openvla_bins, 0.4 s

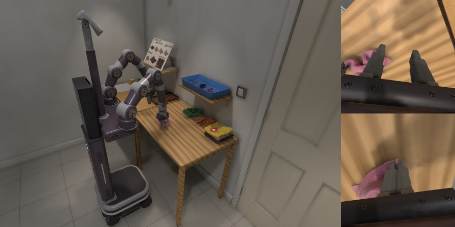R -69 100 1644, -2 84 54, -84 28 -47, 4. L -191 -112 1768, 1 87 49, 21 -48 85, 47. Base. Camera 951, 2 -86 -50

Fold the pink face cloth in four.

149 145 97 125 126 130 5 128 128 128 128 128 128 128 128 128 128
